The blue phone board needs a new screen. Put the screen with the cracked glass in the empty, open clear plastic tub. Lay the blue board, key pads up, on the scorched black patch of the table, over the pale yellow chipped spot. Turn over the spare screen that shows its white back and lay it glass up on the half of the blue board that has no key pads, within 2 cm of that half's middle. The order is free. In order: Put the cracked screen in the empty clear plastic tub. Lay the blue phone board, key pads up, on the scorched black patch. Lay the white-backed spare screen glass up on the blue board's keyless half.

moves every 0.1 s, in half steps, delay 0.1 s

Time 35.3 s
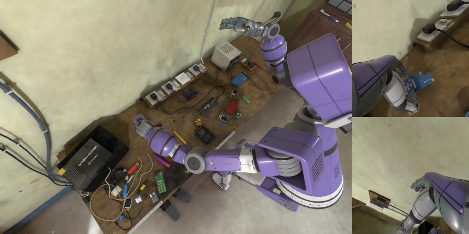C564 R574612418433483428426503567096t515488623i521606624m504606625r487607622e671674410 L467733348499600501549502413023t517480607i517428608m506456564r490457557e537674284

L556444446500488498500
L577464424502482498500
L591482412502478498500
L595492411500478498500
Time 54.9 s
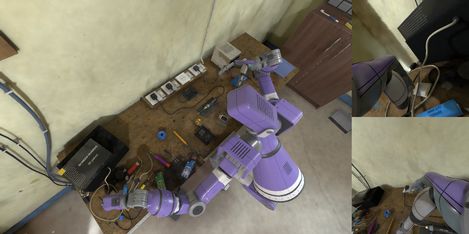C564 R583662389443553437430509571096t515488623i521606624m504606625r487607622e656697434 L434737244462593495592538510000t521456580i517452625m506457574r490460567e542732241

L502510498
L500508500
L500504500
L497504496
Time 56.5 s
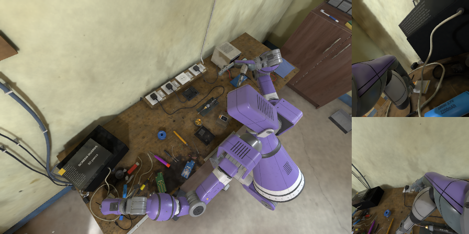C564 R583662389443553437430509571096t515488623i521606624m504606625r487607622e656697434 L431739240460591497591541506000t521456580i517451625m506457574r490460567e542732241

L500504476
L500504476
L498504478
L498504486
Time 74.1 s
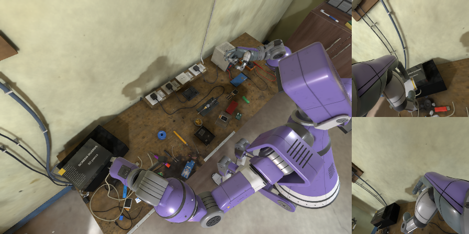C564 R574642389431528433431504572032t516514609i516578609m506544574r490540566e680679412 L468661278491598518591515462017t516476607i517432607m506455563r490457556e543670240

R463636496486506523500t500501498i500499499m501500500r501500500 L584516604537518465500
R450616482487506520500t500505498i500496498m500500499 L586516603539518465500
R437588464490504514500t501500499i500501500m500500501 L586516605539518465500
R435548452495502507500r499500500 L582518604537518467500
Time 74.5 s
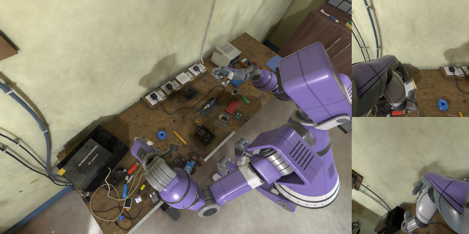C564 R565670388426509433433500574027t516517607i516576607m507544574r491540566e685698394 L488664301518588543588505454017t516476607i517432607m506455563r490457556e544679247

R439522451t500498500r499500500 L585518606539516467500
R451506460 L586518605539516465500
R467502471 L586518605539518465500e540568570
R486500486 L585518606537518467500e547566577
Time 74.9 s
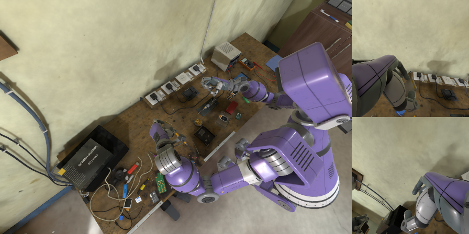C564 R553676378425505434433500575028t516517607i516577608m506544575r490540566e673706384 L506667324543566561583499444017t516476607i517432607m506455563r490457556e549692258

L585518608537516467500
L587520607537516467500
L584520604537516467500
L579518596534516470500
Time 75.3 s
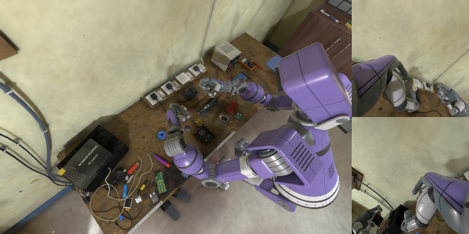C564 R551676376425505434434500575028t516517607i516577608m506544575r490540566e670707382 L525670348564535569574497433017t516476607i517432607m506455563r490457556e561705274

L574516591528512475500e567532548
L567512576519508483500e545520513
L556510558512504490500e524510488
L543506541e509504480
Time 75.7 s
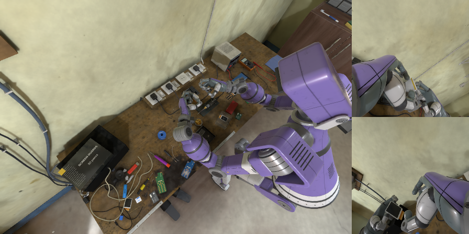C564 R551676376425505434434500575028t516517607i516577608m506544575r490540566e670708382 L542672367574509567567499426017t516476607i517432607m506455563r490457556e574712284

L531504527e501500484
L516502512500500500500e501500492
Le499500496
hold
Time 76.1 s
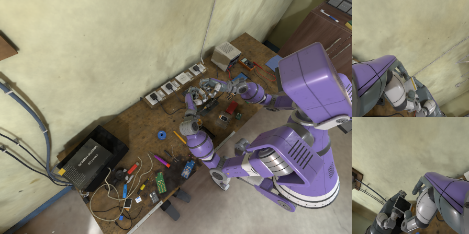C564 R551676376425505434434500575028t516517607i516577608m506544575r490540566e670707382 L549673374575506566566500425017t516476607i517432607m506455563r490457556e575712281

L498500500
R495500495498500502500
R486504486495500505500
R480506479495500505500
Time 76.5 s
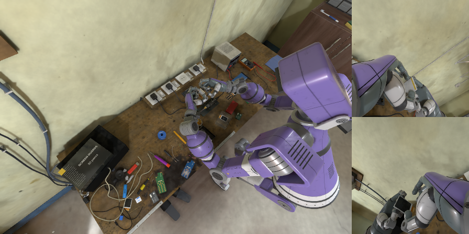C564 R551676376425504434434500575028t516517607i516577608m506544575r490540566e670708381 L549673374575506566566500425017t516476607i517432607m506455563r490457556e575712281

R478504477
R483500483
R490500491
hold
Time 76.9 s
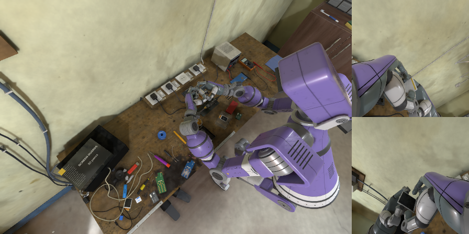C564 R547677372425501434434500575028t516517607i516577608m506544575r490540566e666710377 L548673374575506566566500425017t516476607i517432607m506455563r490457556e575712281

hold
Rt500502500i500498500
Rt500505500i500495500
Rt501505500
Rt501504500i501495500
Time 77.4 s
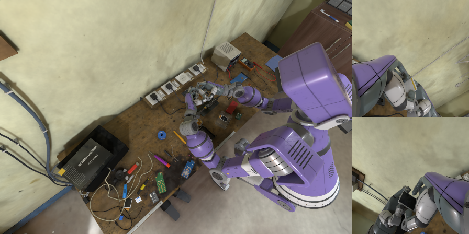C564 R546677371425501434434500575023t516520607i516573608m506544575r490540566e666710377 L548673373575506566566500425017t516476607i517432607m506455563r490457556e575712281

Ri501495500
Ri500495500
Rt500501500i500495500
Rt500503500i500501500 Li501506499
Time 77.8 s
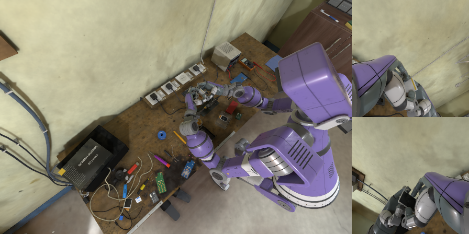C564 R546677371425501434434500575018t517523607i517568608m506544575r490540566e666710377 L548673373575506566566500425018t517476607i517432607m506455563r490457556e575712281

Rt500501499i500498499m500500499
Rt500503498i501496498m500500497r500500498
Rt500503498i501494498r500500497
Rt500505499i501493498m500500497
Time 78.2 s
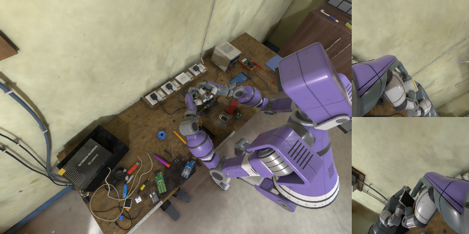C564 R546677371425501434434500575017t517524606i517568608m506544573r490540565e666710377 L548673373575506566566500425017t517476607i517432609m506455563r490457556e575712281

Rm500500497r500500497
Rm500500497r500500497
Rt500505498i501493497m500500497
Rt500504498i501494497r500500498
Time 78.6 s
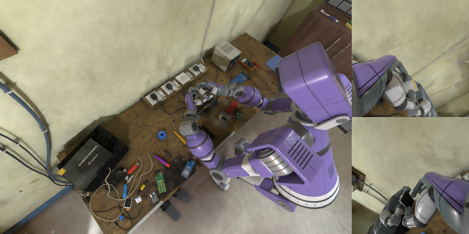C564 R546677371425501434434500575016t517525607i517568608m506544569r490540561e666710377 L548673373575506566566500425017t517476607i517432609m506455563r490457556e575712281

Rt500501499i500498499m500500501r500500501
Rt500499500i500501500
Rt500498500
Rt500497500i500502500
Rt500497500i500503500
Rt499495500i499506500m500500501r500500501
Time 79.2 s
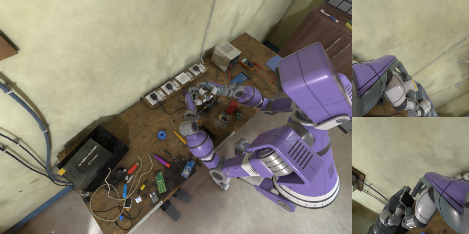C564 R546677371425501434434500575019t517522606i517569608m506544569r490540562e666710377 L548673373575506566566500425017t517476607i517432609m506455563r490457556e575712281

Rt499497500m500500503r500500503
Rm500500504r500500503
Ri500501499r500500503
hold
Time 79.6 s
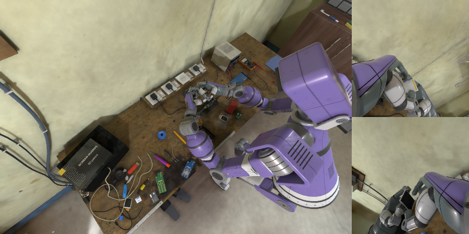C564 R546677371425501434434500575025t516519606i516575608m506544573r490540564e666710377 L548673373575506566566500425017t517476607i517432609m506455563r490457556e575712281

Rm500500501
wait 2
R500502500489502510500
R498504498479502520500
R497504496474502525500
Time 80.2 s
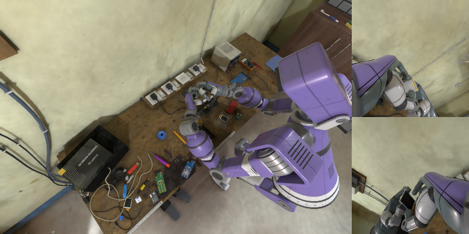C564 R546677371425494434434501575025t516519606i516575607m506544574r490540566e666710376 L548673374575506566566500425017t517476607i517432609m506455563r490457556e575712281

R498502498474504527500
R500504498476504524500
R500504498479504522500
R500502500486502512500
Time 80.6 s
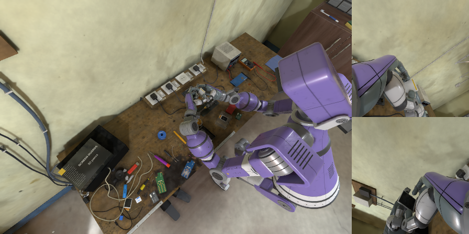C564 R546676371427469439435503576025t516519606i516575607m506544574r490540566e668711374 L548673373575506566566500425017t517476607i517432609m506455563r490457556e575712281

hold
hold
Lt498496498i501506496
Rt501502500i500497500
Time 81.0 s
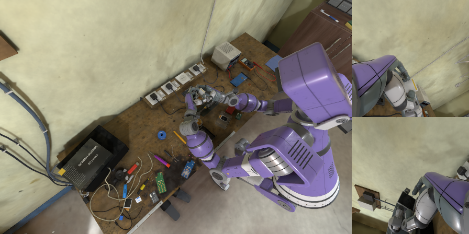C564 R546676371427464441436504577025t516519606i516575607m506544574r490540566e668711375 L548673373575506566566500425017t517476607i517432609m506455563r490457556e575712281

R500500498500502500500t501505500i501495500
R498498498500504500500
Ri501495500
R500500498i500495500
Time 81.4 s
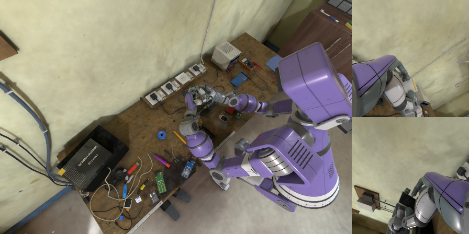C564 R546676371426464442437504578019t517523606i517570607m506544574r490540566e667712373 L548673373575506566566500425017t515476607i517432608m506455563r490457556e575712281

Rt500502500i500495500
Rt500499500i500499500
R500500500t500501499i501497498m500500499
Rt500504498i501495497m500500497r500500497
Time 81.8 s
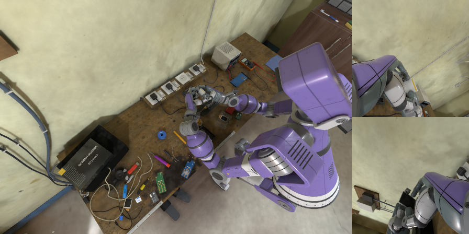C564 R546676371426464442437504578017t517523606i517568608m506544574r490540566e667712372 L548673373575506566566500425017t515476607i517432607m506455563r490457556e575712281

Lt501497499i501505499
Rt500505499i501493498m500500497r500500497 Lt500499500i500502500
Rm500500497r500500497 Lt500501500i500499500
Rm500500497
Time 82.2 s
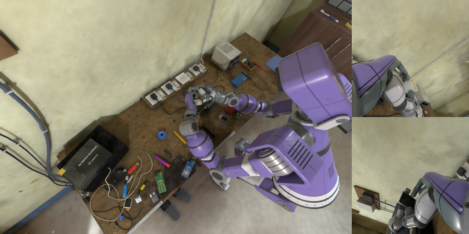C564 R546676371426464442437504578017t517524607i517568608m506544570r490540562e667712372 L548673373575506566566500425018t515476607i517432608m506455563r490457556e575712281

Ri501493497m500500497r500501497 Lt500502500i500497500
Lt500506500i499493500m500501504r500501504
Rt500505498m500500497r500501497 Lt500506500i499492500m500500506r500502506
Lm500500506r500502507
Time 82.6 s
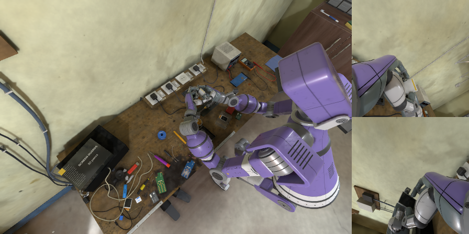C564 R546676371426464442437504578017t517524607i517568608m506544567r490541559e667712372 L548673374575506566566500425024t515481607i517427608m506456565r490458558e575712281

Rm500500497r500501498 Lm500500506r500501505
Lm500501505r500500504
hold
Rm500501499r500501499 Lm500500502
